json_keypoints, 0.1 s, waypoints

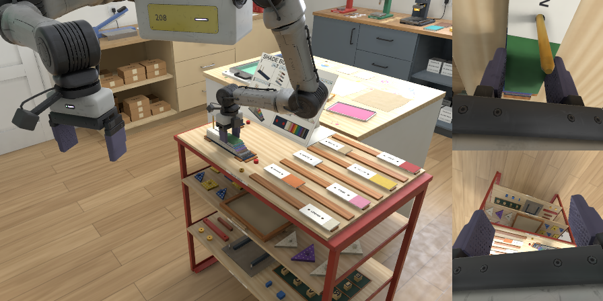R 594 57 438, 0 0 -100, 0 -100 0, 94. L -170 36 60, 1 0 -100, -85 53 -1, 49. Base. Camera 1046 479 757, -81 -31 -51, -34 94 -3
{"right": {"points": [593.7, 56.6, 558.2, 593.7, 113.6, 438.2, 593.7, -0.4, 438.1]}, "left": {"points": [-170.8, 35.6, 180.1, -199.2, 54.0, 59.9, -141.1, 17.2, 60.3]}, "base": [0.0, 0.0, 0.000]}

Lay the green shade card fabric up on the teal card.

{"right": {"points": [593.9, 56.8, 558.3, 593.9, 113.8, 438.3, 593.9, -0.2, 438.3]}, "left": {"points": [-170.8, 35.9, 180.9, -206.9, 58.5, 60.7, -133.6, 12.3, 61.2]}}
